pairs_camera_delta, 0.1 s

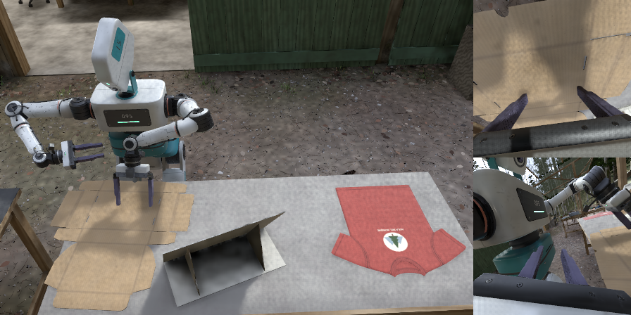R -639 -34 1780, 95 -17 24, 26 89 -38, 46. L -432 192 1603, -1 97 22, 100 3 -6, 128. Base. Camera 2045, -2 -75 -66

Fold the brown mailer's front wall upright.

R: position x=-1 y=+2 z=-2 rotation rx=+7.4 ry=+3.0 rz=+2.4 grip=-5 | L: position x=-1 y=+6 z=+2 | base forward=+0 left=+0 turn_left=+0.0
